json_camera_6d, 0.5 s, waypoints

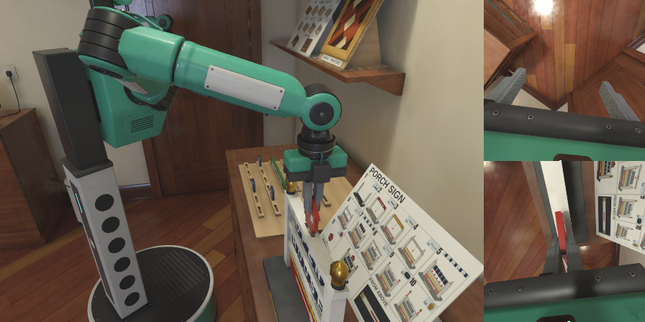R 144 91 654, 5 89 45, 99 -10 9, 7. L -363 -488 1638, 5 90 44, -67 -30 68, 110. Base. Camera 705, -5 -89 -44
{"right": {"position": [0.144, 0.091, 0.654], "rotation": [-0.125, -0.437, 0.891, 0.991, -0.098, 0.091], "gripper": 0.007}, "left": {"position": [-0.363, -0.488, 1.638], "rotation": [-0.743, 0.328, -0.583, -0.667, -0.300, 0.682], "gripper": 0.110}, "base": [0.000, 0.000, 0.000]}

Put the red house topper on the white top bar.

{"right": {"position": [0.143, 0.102, 0.659], "rotation": [-0.125, -0.439, 0.890, 0.991, -0.100, 0.090], "gripper": 0.000}, "left": {"position": [-0.363, -0.488, 1.638], "rotation": [-0.743, 0.329, -0.583, -0.667, -0.300, 0.682], "gripper": 0.110}, "base": [0.000, 0.000, 0.000]}
